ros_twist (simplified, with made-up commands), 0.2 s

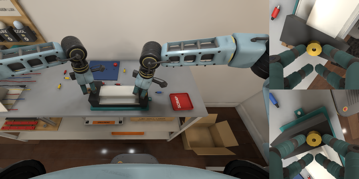R 426 -31 913, 4 9 -99, -91 41 0, 26, tips 18 -21 130, 19 21 131, -19 9 127, -19 -9 127. L 438 224 914, -4 9 -99, -90 -43 0, 26, tips 19 22 131, 19 -21 131, -19 -9 127, -19 9 127. Base. Head 0 55. Camera 126 1 1362, 57 0 -82, 0 -100 0

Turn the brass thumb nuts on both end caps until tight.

right_twist: {linear: {x: -0.039, y: 0.001, z: 0.003}, angular: {x: -0.01, y: 0.01, z: 2.22}}
right_gripper: {position: 0.026}
right_thumb: {thumb_x: 0.000, thumb_y: 0.000, thumb_z: 0.000}
right_index: {index_x: 0.000, index_y: 0.005, index_z: 0.001}
right_middle: {middle_x: 0.000, middle_y: 0.043, middle_z: 0.013}
right_ring: {ring_x: 0.000, ring_y: -0.043, ring_z: 0.013}
left_twist: {linear: {x: -0.024, y: -0.028, z: 0.000}, angular: {x: 0.00, y: -0.01, z: 2.07}}
left_gripper: {position: 0.026}
left_thumb: {thumb_x: 0.000, thumb_y: 0.000, thumb_z: 0.000}
left_index: {index_x: 0.000, index_y: 0.000, index_z: 0.000}
left_middle: {middle_x: 0.000, middle_y: -0.033, middle_z: 0.011}
left_ring: {ring_x: 0.000, ring_y: 0.033, ring_z: 0.011}
cmd_vel: {linear: {x: 0.000, y: 0.000}, angular: {z: 0.00}}
head: {pan: 0.00, tilt: 0.00}
